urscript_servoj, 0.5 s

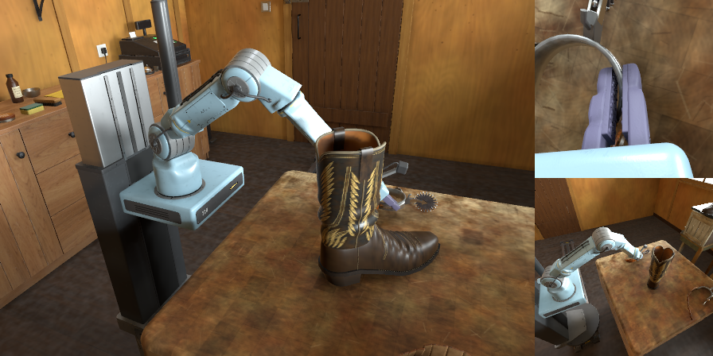R joints 17 51 26 96 131 6 14, 733 63 34, 64 32 -70, 45 -89 0, 6. Torso joints 494. Base. Camera 844 -894 605, -41 79 -46, 90 43 -5
servoj([0.2888, 0.8893, 0.4453, 1.6721, 2.2786, 0.1099, 0.2389])
rq_move(233)
set_torso([0.494])
set_base([0.000, 0.000, 0.0000])

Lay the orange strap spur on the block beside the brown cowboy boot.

servoj([0.2653, 0.9024, 0.4049, 1.6774, 2.2758, 0.1542, 0.2283])
rq_move(255)
